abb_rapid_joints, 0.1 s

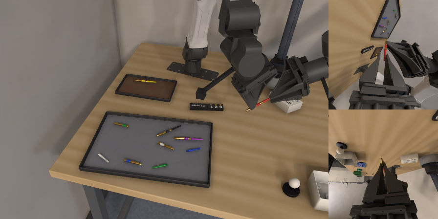R joints 35 17 87 70 55 -92, 333 -35 921, -25 53 -81, -80 -59 -13, 5. L joints 50 -24 150 -9 76 -84, 296 17 937, 36 -83 -43, 38 -29 88, 16. Camera 958 11 1398, -69 -33 -64, -43 90 0
T_ROB_R: MoveAbsJ [34.7,16.5,87.3,69.8,54.6,-92.3], vmax, fine, tool0;
T_ROB_R: g_MoveTo 5.5;
T_ROB_L: MoveAbsJ [50.2,-24.1,149.7,-9.3,75.6,-83.5], vmax, fine, tool0;
T_ROB_L: g_MoveTo 15.6;

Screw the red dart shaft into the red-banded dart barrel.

T_ROB_R: g_MoveTo 1.2;
T_ROB_L: MoveAbsJ [50.2,-24.1,149.7,-13.3,76.6,-59.7], vmax, fine, tool0;
